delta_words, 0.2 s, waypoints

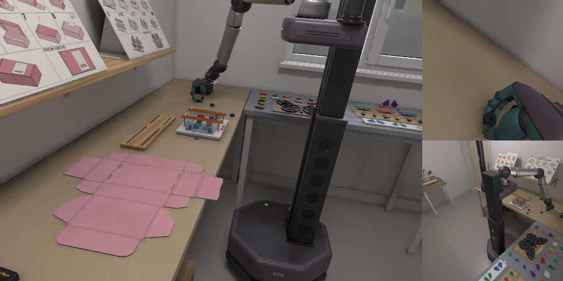R -39 499 1630, 0 100 -1, -92 0 39, 18, tips 14 27 124, 24 60 126, 6 62 125, -10 41 63, -21 39 57. Base. Camera 1294, 3 42 91, 100 -7 0

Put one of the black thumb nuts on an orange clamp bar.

R up 17 near 7 ccw 3 close 15t502523493i497487496m499490496r500500497l501500498 B500500500
